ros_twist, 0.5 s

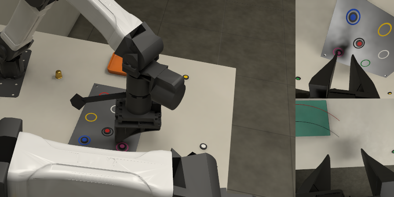R 399 -295 128, -4 6 -100, 2 100 6, 75. L 356 66 37, 2 0 -100, 0 100 0, 33. Camera 359 -603 804, 6 71 -70, 100 -1 8

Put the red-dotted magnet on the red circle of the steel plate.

right_twist: {linear: {x: 0.000, y: -0.001, z: 0.000}, angular: {x: 0.00, y: 0.00, z: 0.00}}
right_gripper: {position: 0.075}
left_twist: {linear: {x: -0.055, y: 0.063, z: -0.022}, angular: {x: 0.03, y: 0.05, z: 0.00}}
left_gripper: {position: 0.033}
